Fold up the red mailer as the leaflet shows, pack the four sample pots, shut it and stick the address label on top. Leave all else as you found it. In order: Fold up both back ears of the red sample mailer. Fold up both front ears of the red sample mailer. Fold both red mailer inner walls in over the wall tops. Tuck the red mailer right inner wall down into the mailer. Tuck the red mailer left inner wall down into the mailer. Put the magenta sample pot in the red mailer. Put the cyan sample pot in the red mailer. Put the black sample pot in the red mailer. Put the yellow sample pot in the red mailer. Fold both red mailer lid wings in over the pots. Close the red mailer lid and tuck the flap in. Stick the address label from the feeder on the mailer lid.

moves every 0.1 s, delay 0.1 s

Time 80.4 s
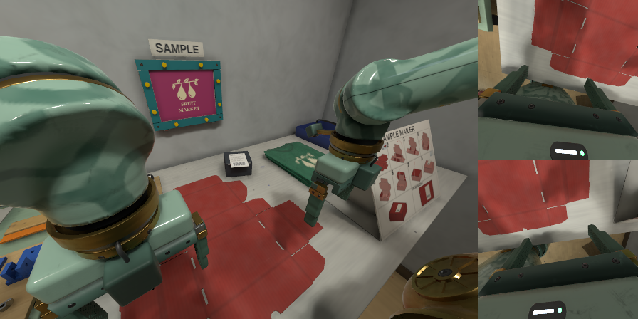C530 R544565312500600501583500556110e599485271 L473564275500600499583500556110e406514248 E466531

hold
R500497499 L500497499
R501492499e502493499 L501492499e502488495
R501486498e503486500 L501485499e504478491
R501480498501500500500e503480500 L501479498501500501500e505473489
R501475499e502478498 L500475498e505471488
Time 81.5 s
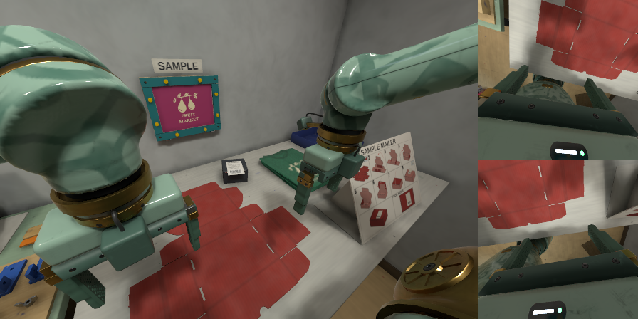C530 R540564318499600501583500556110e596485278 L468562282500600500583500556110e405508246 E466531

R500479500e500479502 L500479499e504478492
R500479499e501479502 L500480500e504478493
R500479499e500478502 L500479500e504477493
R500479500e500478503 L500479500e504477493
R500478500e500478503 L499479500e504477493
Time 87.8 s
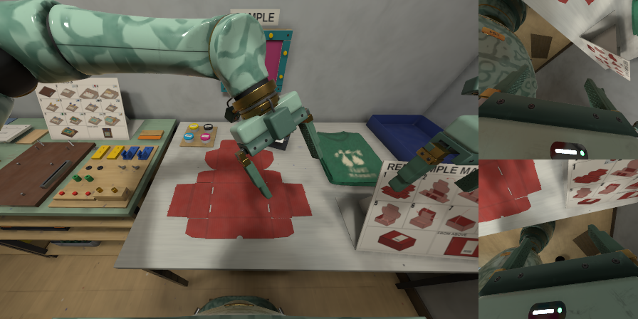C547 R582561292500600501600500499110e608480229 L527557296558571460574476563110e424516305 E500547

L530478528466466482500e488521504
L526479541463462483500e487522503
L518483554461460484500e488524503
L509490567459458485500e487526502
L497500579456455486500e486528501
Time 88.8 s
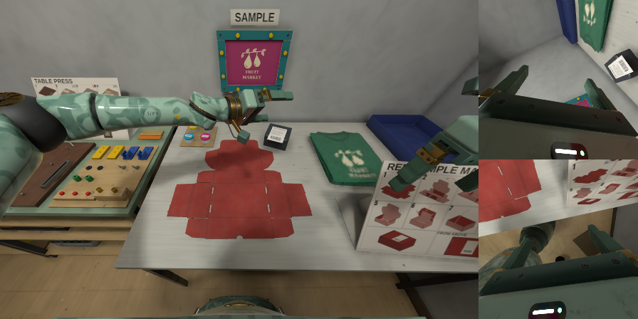C547 R582561292500600501600500499110e608480229 L518570370579525556463592510110e412541306 E500547

L438552548451453484500
L443545533452455481500
L449540520455457480500e497513498
L453539508456458480500e497513498
L458538497457460480500e497511498
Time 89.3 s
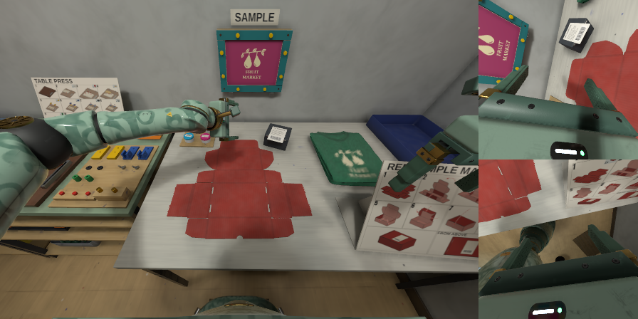C547 R582561292500600501600500499110e608480229 L490593383542563566525562425110e409549304 E500547

L464536487459462482500e498509498
L470534478460464484500e498509498
L475529473462466487500e499508498
L477525470463467490500e500508498
L478518472467469494500e501508499
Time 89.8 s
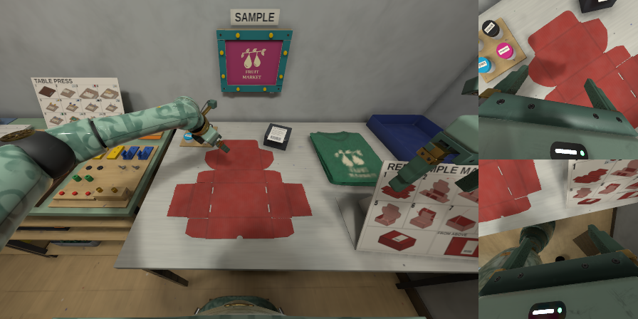C547 R582561292500600501600500499110e608480229 L475610370529591531580494441110e408554303 E500547

L478514477473472498500e502507500
L477511482479476502500e502506500
L477508486484479505500e503505500
L479505489487482507500e504504501
L481504492490485507500e504503501
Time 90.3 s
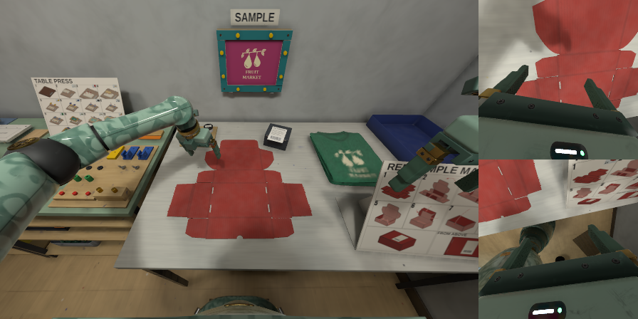C547 R582561292500600501600500499110e608480229 L463615362515599508597486482110e408557302 E500547

L483503494492487507500e504503501
L486502495494489506500e503502500
L489501496496491504500e502502500
L492500497497494503500e501501500
L495501497498497502500e501501501
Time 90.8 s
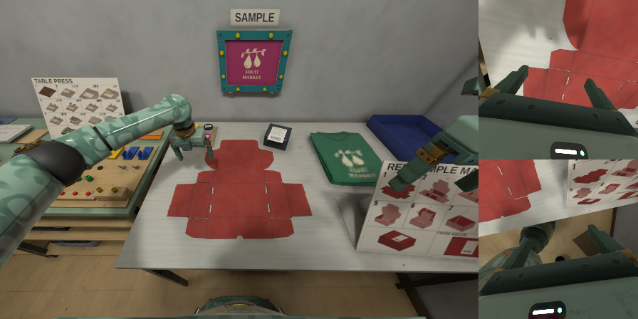C547 R582561292500600501600500499110e608480229 L457616360507600500600493499110e409558302 E500547

L498500499499499501500
hold
hold
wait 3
R501499499
R502498500501501501500
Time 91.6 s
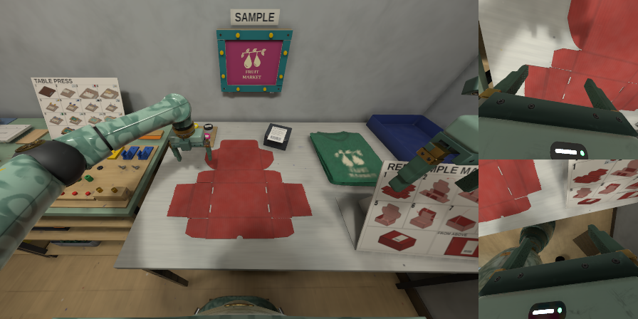C547 R583561292500600501600500499110e608480229 L456616360506600500600494500110e409558302 E500547

R503496500502501501500
R505495500503501502500
R506494499503502503500
R508493499504502503500e509510486
R509492499505502503500e510512483
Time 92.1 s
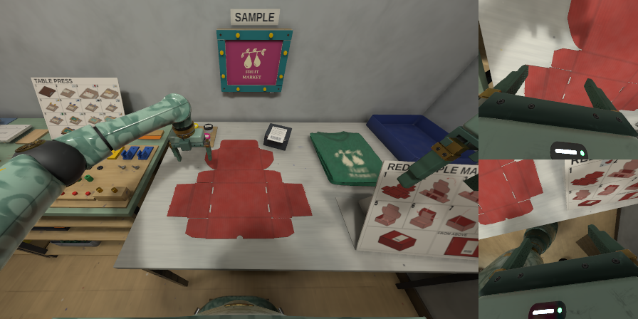C547 R586558292495600508600505496110e611483223 L456616360506600500600494500110e409558302 E500547

R509491499505502504500e511515482
R510491499505502505500e512517482
R510491499506502506500e513520481
R510492499507502506500e514523481
R510492498507501506500e515526482
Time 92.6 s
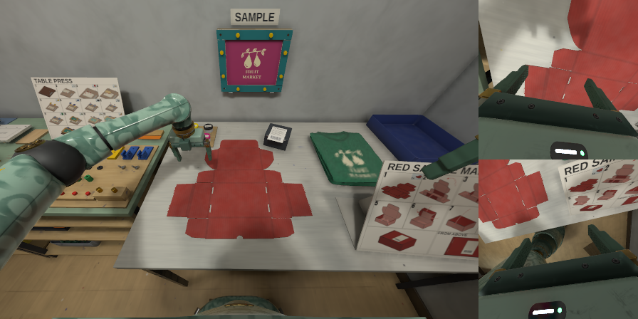C547 R591553291485597520598516494110e618494212 L456616360506600500600494500110e409558303 E500547

R508493499507500507500e515529484
R507494500507499508500e514531487
R506494501507498508500e515534490
R504494502507497508500e515536494
R501495504508495507500e514536498
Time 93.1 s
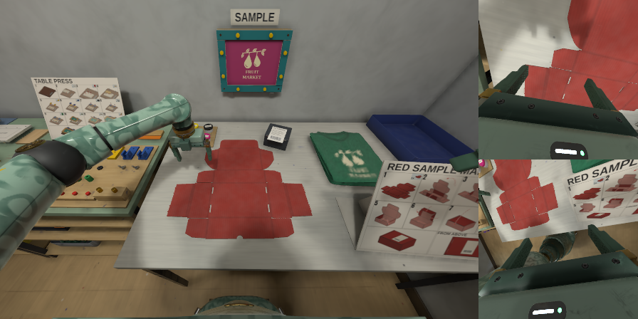C547 R595550292469590532595532501110e626512205 L456616360506600500600494500110e409558303 E500547

R499495505508494506500e514537503
R497495507508492506500e514537508
R494494508508491506500e512534513
R492493510508490504500e510529518
R490491511508489502500e509525523
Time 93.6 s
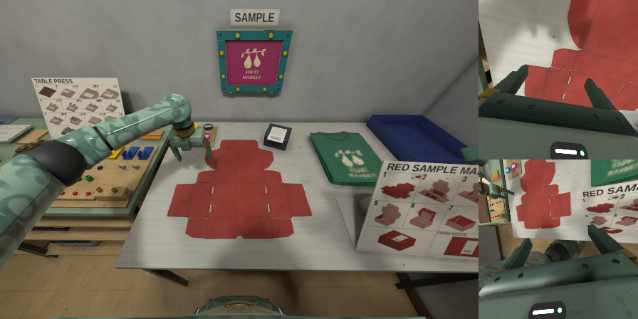C547 R592547296456581539590539520110e633531210 L456616360506600500600494500110e409558303 E500547

R488489512508488501500e509524526
R487487512508488499500e507517529
R487486511508488497500e505510531
R486484511508488496500e504505530
R486481511509488494500e503499530
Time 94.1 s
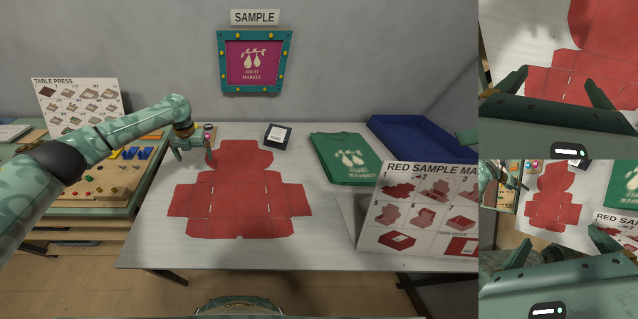C547 R585539303449577539582530548110e637539226 L456616360506600500600494500110e409558302 E500547

R486480509509488492500e500494529
R487479508509489490500e499489527
R487481510506492490500e497484528
R481496519495501492500e493475536 Le500498499
R473513529485510494500
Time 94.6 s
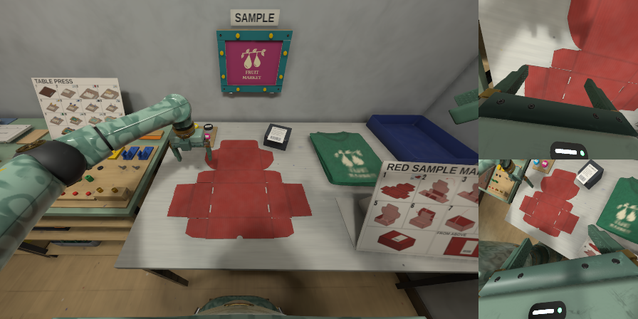C547 R577533310456582538579515559110e635532244 L456616361506600500600494500110e409559303 E500547

R467522533482514494500
R464527530482514494500e478480553
R463529525484513494500e475488552
R462530521486513495500e473496549
R462531517488513494500e471498545
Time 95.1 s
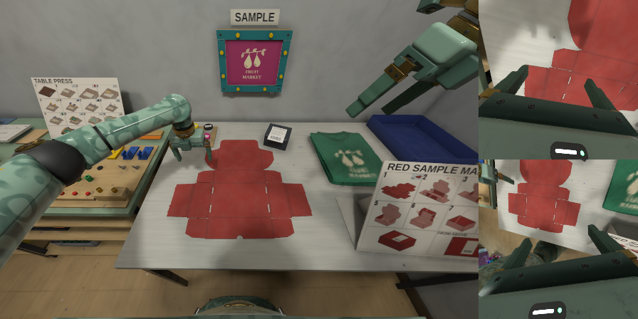C547 R558546325474595518593519532110e623521271 L456616360506600500600494500110e409558303 E500547

R462531513490511494500e470501541
R464530509492510495500e470504536
R466529506493510495500e471507532
R468527504494509496500e472508528
R470525501495507496500e474508523
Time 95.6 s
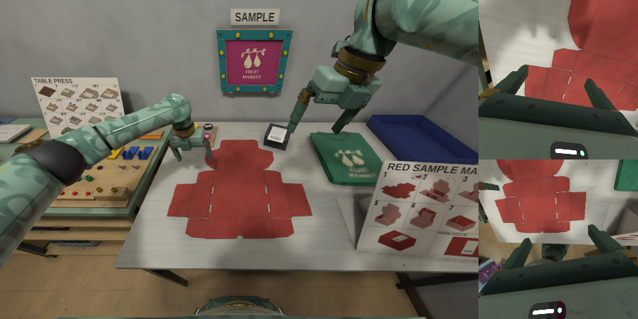C547 R539562331487599506599512511110e607523291 L456616360506600500600494500110e409558302 E500547

R473523499496506497500e476510520
R477519498496506497500e478510517
R481516497497505498500e482509513
R484513497498503498500e487507509
R489509498499502499500e489505507
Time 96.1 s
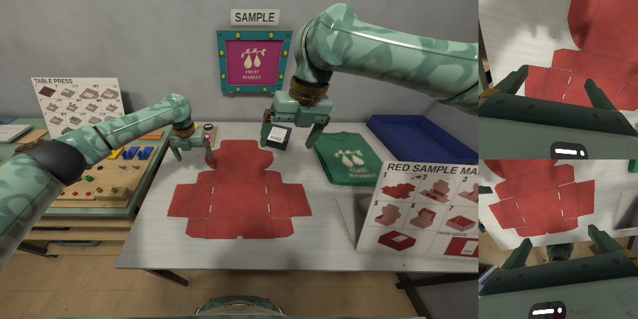C547 R527573330494600500600506501110e595527299 L456616360506600500600494500110e409558302 E500547

R492506498500502499500
R496502498500501500500
R499500499
hold
hold
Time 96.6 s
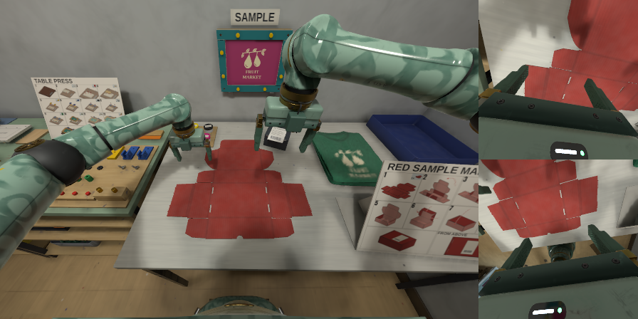C547 R525574330494600500600506500110e594528300 L456616360506600500600494500110e409558302 E500547

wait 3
R500499498
hold
R500499499
hold
hold
R504512506500500500493 L500513499500500500467
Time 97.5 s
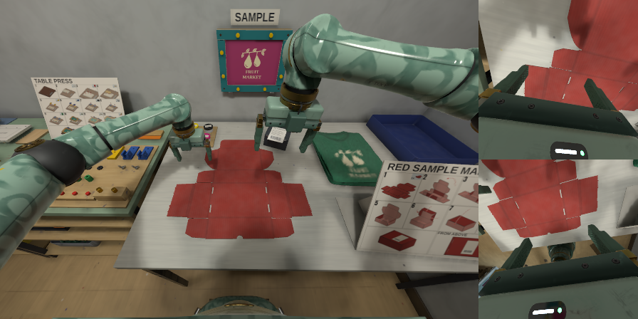C547 R525573330494600500600506500110e594528300 L456616360506600500600494500110e409558302 E500547

R508526514500500500481 L500526499500500500460
R512538521 L500529499500500501460
R514544525500500500488 L501524500501500501480
R515547526 L501514499
R516549526501500500489
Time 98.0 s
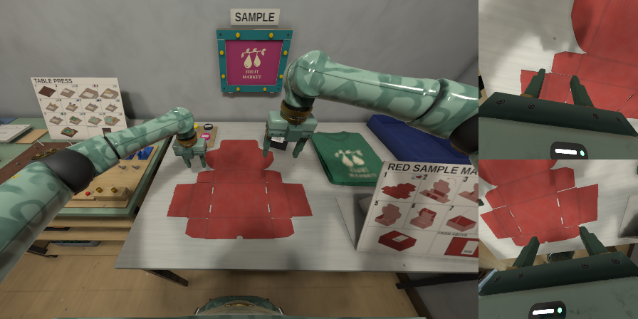C547 R531591340494600499600506500079e595542301 L457628360505600500600495500050e412565301 E500547

R516549526
R516549527501500500488
R515549527
R515546526502500500494
R512537520
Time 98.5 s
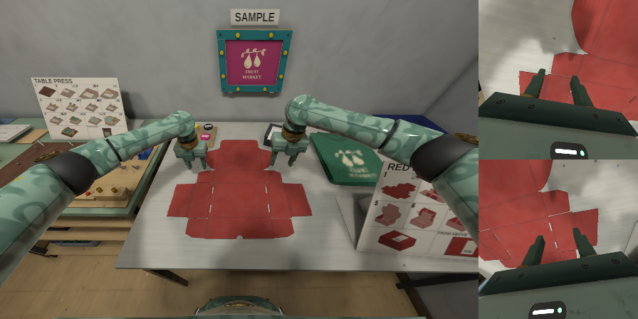C547 R540621355494600499600506500050e590558301 L457629360505600500600495500050e411565301 E500547

R509526514
R504514508
R501505504
hold
hold
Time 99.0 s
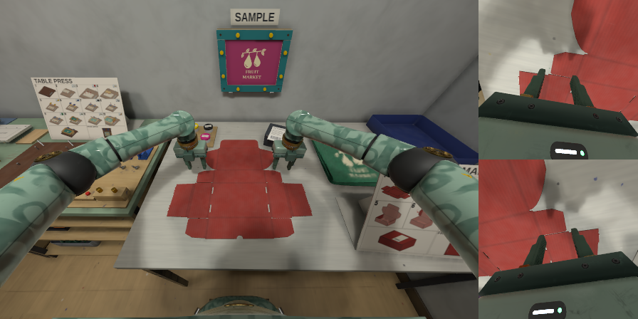C547 R543628360494600500600506500050e587562301 L457629360505600500600495500050e411565301 E500547

hold
hold
hold
R501517501500501500500 L501517499500500499500
R501533503 L502534499
R501534502500501500500 L501535499
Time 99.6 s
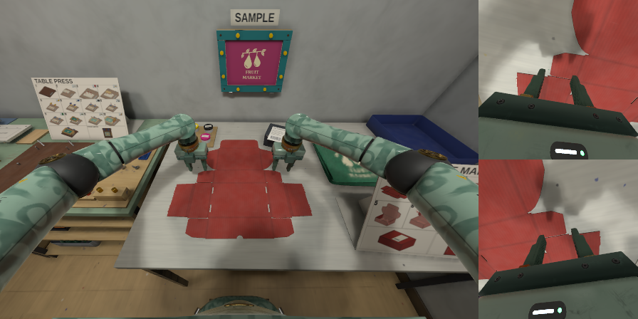C547 R543636361494600500600506499050e584566301 L457636360506600500600494500050e413568301 E500547

R500526500 L501526500500500500500
R500518499 L501518499
R498512499 L502511499
R496506500500500500500 L504506500
R492502500 L507504500
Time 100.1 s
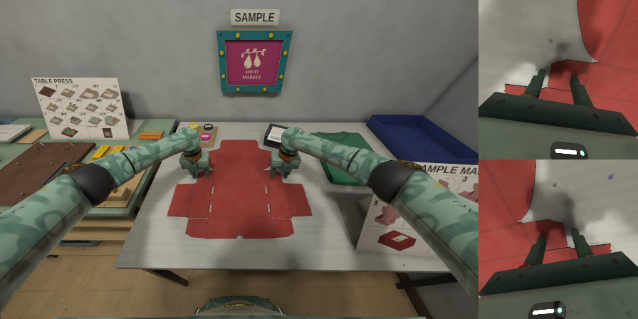C547 R543645361495600500600505498051e581571301 L458644361506600500600494500049e417573301 E500547

R488502500 L510504499
R487502500 L511503499
R490500500 L509501499
R491497500 L506499500
R491490500 L506492500
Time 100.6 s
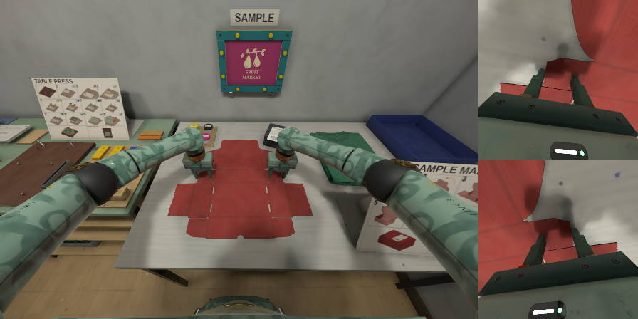C547 R541644361496600500600504498052e579570301 L460644360505600500600495500051e419572301 E500547

R490482499 L508484499
R487476498500500504500 L513476499500500496500
R483474498500500507500 L517474499500500493500
R478475499500500514500 L522476499500500486500
R474477500500500520500 L527478499500500480500
